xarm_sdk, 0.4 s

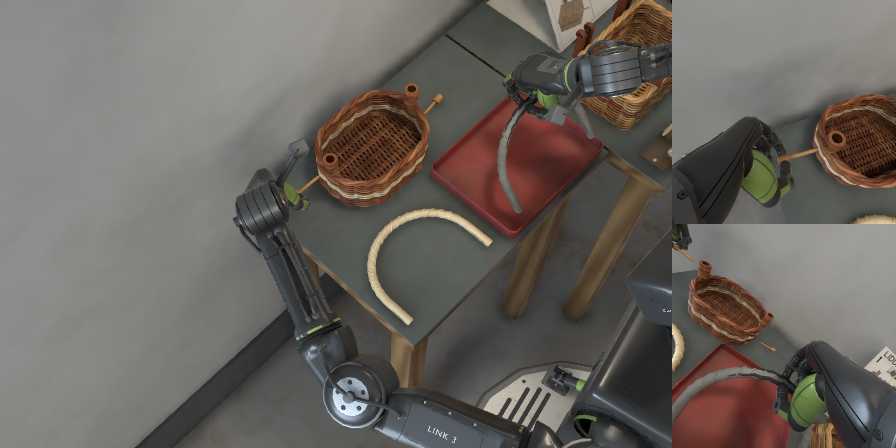R 404 -303 918, 8 -2 -100, 98 -18 8, 3, tips 18 33 106, 18 58 108, 7 45 63, -10 42 56, -22 42 51. L 651 22 853, -29 -45 -84, -96 17 23, 2, tips 18 -34 106, 19 -57 108, 6 -45 62, -10 -42 56, -22 -42 51. Camera 144 538 2088, 30 -36 -88, -82 -57 -5
right.set_servo_cartesian([403.7, -303.1, 917.6, 175.4, 0.2, 79.7])
right.set_gripper_position(24)
right.move_thumb(17.6, 33.5, 106.4)
right.move_index(18.3, 57.7, 108.1)
right.move_middle(6.7, 44.6, 62.8)
right.move_ring(-10.4, 42.0, 56.2)
right.move_little(-22.0, 41.8, 50.9)
left.set_servo_cartesian([651.1, 22.0, 852.9, 164.7, -28.9, -92.7])
left.set_gripper_position(16)
left.move_thumb(17.9, -34.1, 106.2)
left.move_index(18.5, -56.6, 107.6)
left.move_middle(6.4, -45.2, 62.4)
left.move_ring(-9.9, -42.2, 55.9)
left.move_little(-21.9, -42.1, 50.6)

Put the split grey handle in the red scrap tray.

right.set_servo_cartesian([400.4, -299.9, 897.9, 176.3, -1.4, 78.9])
right.set_gripper_position(0)
right.move_thumb(18.2, 38.3, 103.8)
right.move_index(19.4, 51.9, 105.7)
right.move_middle(6.7, 44.7, 62.8)
right.move_ring(-10.6, 42.2, 56.1)
right.move_little(-21.2, 41.0, 51.3)
left.set_gripper_position(0)
left.move_thumb(17.7, -39.2, 103.8)
left.move_index(19.4, -52.1, 105.5)
left.move_middle(6.4, -45.3, 62.3)
left.move_ring(-10.0, -42.4, 55.8)
left.move_little(-21.4, -41.6, 50.8)
